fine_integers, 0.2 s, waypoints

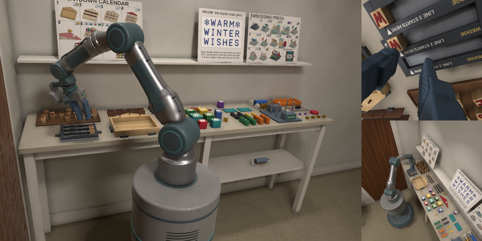R 422 404 72, 12 -25 -96, 49 86 -17, 32. Base. Camera -867 211 609, 90 -21 -38, -19 -98 9
42235,40418,7213,7306,28548,-3240,3205,0,0,0

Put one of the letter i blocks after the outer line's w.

44625,43154,7299,1408,30262,-981,3206,-1,71,5
